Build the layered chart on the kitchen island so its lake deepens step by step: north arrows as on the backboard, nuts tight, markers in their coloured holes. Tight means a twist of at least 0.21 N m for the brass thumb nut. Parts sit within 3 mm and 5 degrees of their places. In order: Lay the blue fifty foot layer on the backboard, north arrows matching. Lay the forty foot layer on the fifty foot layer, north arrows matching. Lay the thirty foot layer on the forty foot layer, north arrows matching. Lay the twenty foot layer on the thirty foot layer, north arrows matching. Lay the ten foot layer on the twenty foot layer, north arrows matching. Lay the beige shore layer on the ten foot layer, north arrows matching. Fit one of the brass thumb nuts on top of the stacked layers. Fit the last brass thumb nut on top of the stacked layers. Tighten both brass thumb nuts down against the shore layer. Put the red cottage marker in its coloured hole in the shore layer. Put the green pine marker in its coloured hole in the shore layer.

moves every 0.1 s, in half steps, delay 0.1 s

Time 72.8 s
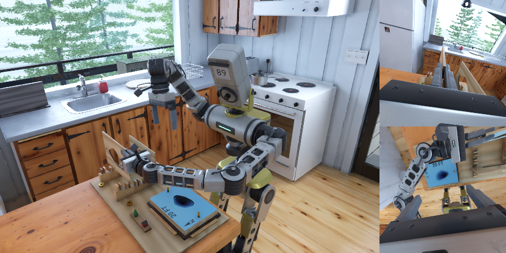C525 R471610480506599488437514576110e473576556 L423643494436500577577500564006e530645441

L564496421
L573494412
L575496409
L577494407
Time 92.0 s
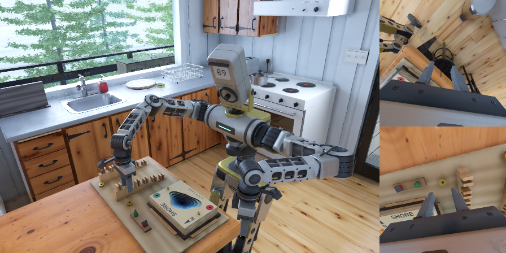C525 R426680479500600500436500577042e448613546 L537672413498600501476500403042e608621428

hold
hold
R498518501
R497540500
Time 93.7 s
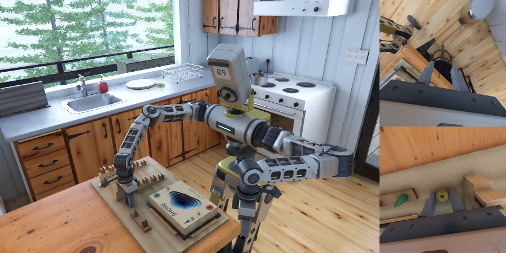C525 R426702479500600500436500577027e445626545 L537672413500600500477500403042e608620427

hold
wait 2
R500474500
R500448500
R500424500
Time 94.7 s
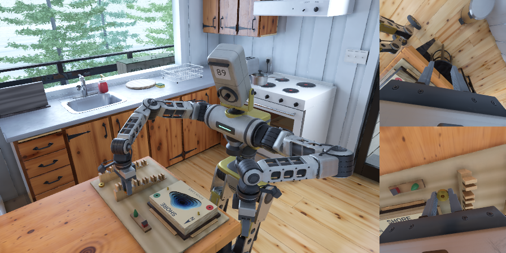C525 R426683479500600500436500577027e446617547 L537672413499600500477500403042e608620427

R500490500
hold
hold
R532500490
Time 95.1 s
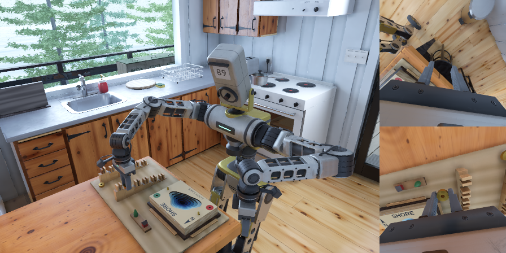C525 R426679479500600500436500577027e447615547 L537672412500600500477500403042e608620427

R568500479e513480491
R596498470e521474481
R609498468
R615500466
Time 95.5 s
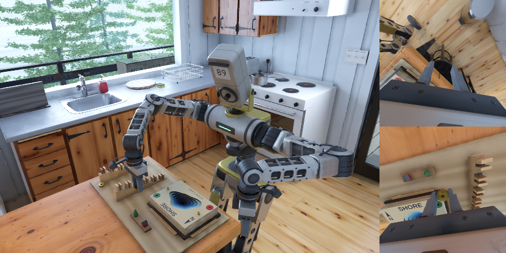C525 R442679474500600500436500577027e449612545 L537672412499600500477500403042e608621428

R615500466
R615498466
R615498466e545484456
R617500465
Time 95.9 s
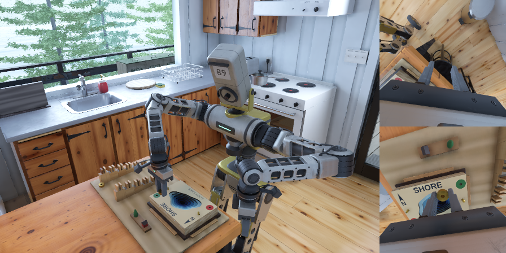C525 R467679466500600500436500577027e456608537 L537672413500600500477500403042e608620427

R615502462
R603508448
R586516435
R560520436
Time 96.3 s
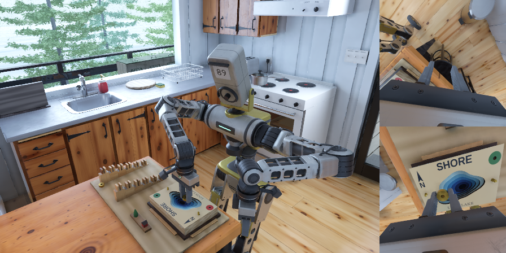C525 R491680456500600501436499577027e469608525 L537672413500600500477500403042e608620427

R534518447
R512510472
R501504492
hold
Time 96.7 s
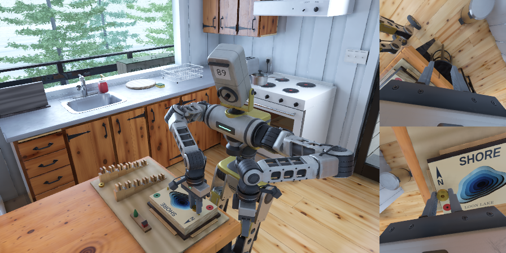C525 R497683447500600500436500577027e479616516 L537672412500600500477500403042e608620427

hold
hold
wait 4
R505504504
R513510508
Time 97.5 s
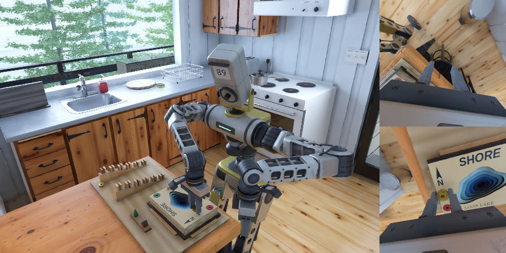C525 R497683447500600500436500577027e479616516 L537672412499600500477500403042e608620427

R514514510
R511514509
R506512505
R501512502
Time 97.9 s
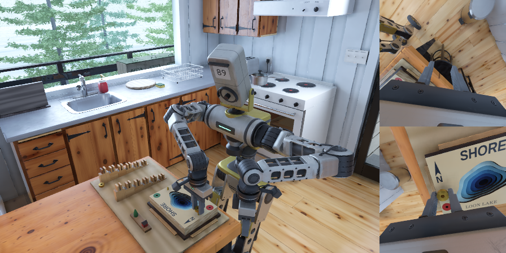C525 R500686449500600500436500577027e479616516 L537672413499600500477500403042e608620427

R500512500
R500510500
hold
hold
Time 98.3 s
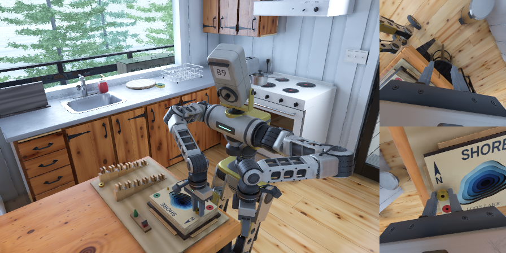C525 R500688449500600500436500577027e478617516 L537672412499600500477500403042e608620427

hold
R500502500
R500506500500500500515
hold
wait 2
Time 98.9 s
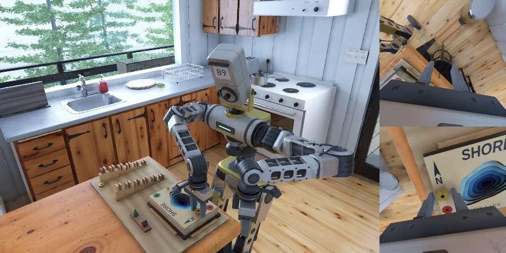C525 R500689449500600500436500577042e478617516 L537672413499600500477500403042e608620427

hold
R500496500
R500492500e506488501
R500492500e506488501
R500490500e501494502
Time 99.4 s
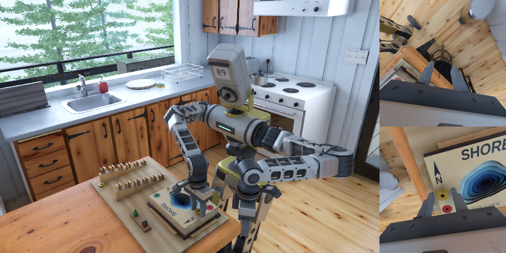C525 R500688449500600500436500577042e479616516 L537672413499600500477500403042e608620427

R500482500
R500474500
R500464500
R500460500
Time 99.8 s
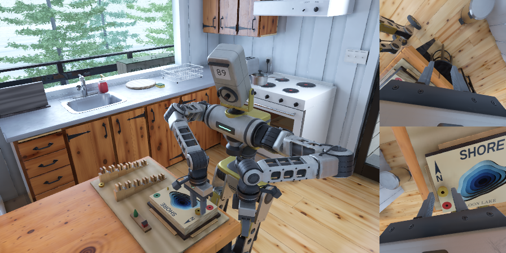C525 R500684449500600500436500577042e479614517 L537672413500600500477500403042e608621427

R500474500
R500492500
hold
hold
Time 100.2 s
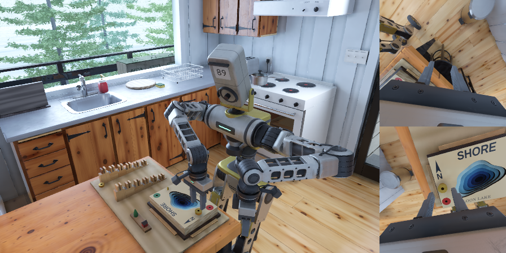C525 R500679449500600500436500577042e479612517 L537672413499600500477500403042e608621427

R468500517500516500500
R435502536500534500500
R406500551500548500500
R395500559500556500500e435472560
